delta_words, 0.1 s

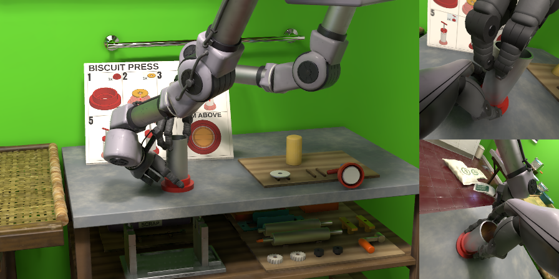R -87 469 1682, 0 100 1, -61 0 -79, 53, tips 14 12 124, 23 80 126, 5 80 126, -12 41 57, -27 38 53. L -92 568 1684, 71 68 20, 30 -3 -95, 61, tips 15 -8 124, 24 -81 125, 5 -87 125, -12 -43 55, -28 -40 51. Base. Camera 1349, 0 27 96, 100 1 0

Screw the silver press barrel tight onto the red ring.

R up 1 ccw 29 open 7t500497500i500503500m500504500r500499505l500500504 L right 1 down 2 near 1 tipaway 0 close 15t504455489i498522496m500523496r500501501l500500500 B500500500
